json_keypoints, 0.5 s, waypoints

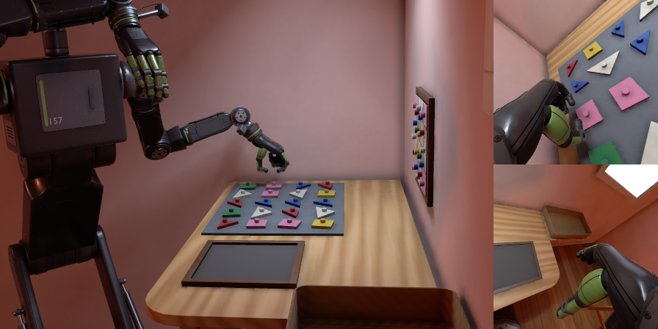R 419 76 1198, 0 0 -100, 100 0 0, 96, tips 15 -12 123, 21 106 124, 4 106 125, -13 107 122, -28 104 102. L 33 668 836, -1 0 -100, -67 -74 1, 16, tips 17 -25 106, 17 -67 108, 6 -44 74, -10 -40 66, -21 -39 59. Base. Camera 1556 -438 1311, -81 54 -23, 56 83 -6
{"right": {"points": [418.9, 75.7, 1317.7, 360.8, 75.5, 1197.7, 476.8, 75.5, 1197.7], "thumb": [14.9, -12.0, 123.1], "index": [21.1, 105.6, 124.2], "middle": [3.9, 106.3, 125.3], "ring": [-12.6, 106.7, 121.6], "little": [-28.2, 104.3, 102.2]}, "left": {"points": [34.2, 668.2, 956.0, 21.1, 654.4, 836.1, 45.0, 681.1, 835.8], "thumb": [16.6, -24.8, 106.2], "index": [17.2, -67.4, 107.5], "middle": [5.9, -43.7, 74.1], "ring": [-9.6, -40.4, 66.3], "little": [-21.4, -38.8, 59.3]}, "base": [0.0, 0.0, 0.000]}

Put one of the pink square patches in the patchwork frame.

{"right": {"points": [418.8, 75.6, 1317.7, 360.7, 75.4, 1197.8, 476.7, 75.5, 1197.7]}, "left": {"points": [33.9, 668.0, 933.5, 21.3, 654.8, 813.6, 44.2, 680.2, 813.3], "thumb": [16.6, -26.3, 106.9], "index": [16.9, -67.5, 107.9], "middle": [6.2, -43.6, 73.9], "ring": [-9.6, -40.4, 65.6], "little": [-21.4, -39.3, 59.2]}, "base": [0.1, -0.1, 0.000]}
